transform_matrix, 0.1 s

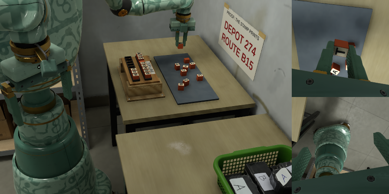R 411 -192 355, 0 0 -100, 0 -100 0, 110. L 153 687 91, 0 1 -100, 68 73 0, 23. Base. Camera 906 -446 760, -52 61 -59, 75 66 2
right matrix: 1.000 0.000 -0.001 0.411 0.000 -1.000 -0.001 -0.192 -0.001 0.001 -1.000 0.355; gripper: 0.110
left matrix: -0.729 0.684 -0.003 0.153 0.684 0.729 0.006 0.687 0.006 0.002 -1.000 0.091; gripper: 0.023
base: 0.000 0.000 0.000

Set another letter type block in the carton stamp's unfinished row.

right matrix: 1.000 0.000 0.000 0.411 0.000 -1.000 0.000 -0.193 0.000 0.000 -1.000 0.355
left matrix: -0.323 0.946 -0.003 0.149 0.946 0.323 -0.003 0.638 -0.002 -0.004 -1.000 0.118; gripper: 0.000
